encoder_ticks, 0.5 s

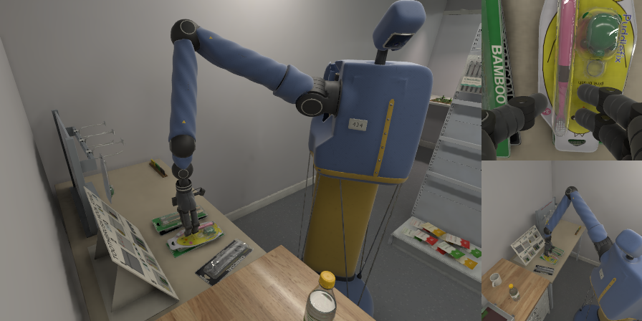R joints -26 120 -20 118 -35 4 75, 472 -665 873, 0 0 -100, 68 73 0, 32, tips 0 -28 177, 15 27 178, -15 27 178. Torso joints 748. Base. Camera 1246 -245 1582, -87 -23 -43, -26 96 2
1747,3413,1819,3385,1649,2098,2901,32,0,-28,177,15,27,178,-15,27,178,748,0,0,2048

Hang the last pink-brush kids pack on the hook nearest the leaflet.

1734,3405,1827,3380,1650,2090,2899,31,0,-27,176,15,27,178,-15,26,178,748,0,0,2048
